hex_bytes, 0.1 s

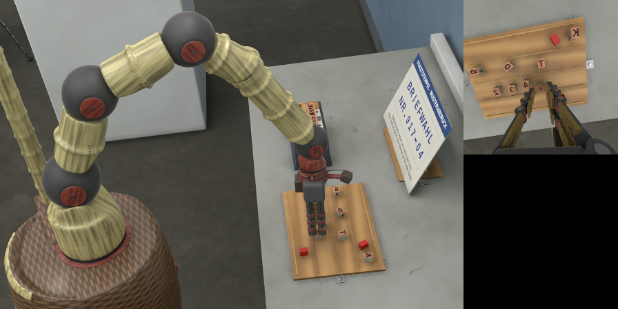R 51 1332 1265, 0 100 0, -10 0 -100, 26. Camera 1385, -8 64 76, 99 13 0

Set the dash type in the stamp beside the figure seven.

7FF7FE839800800800CD4
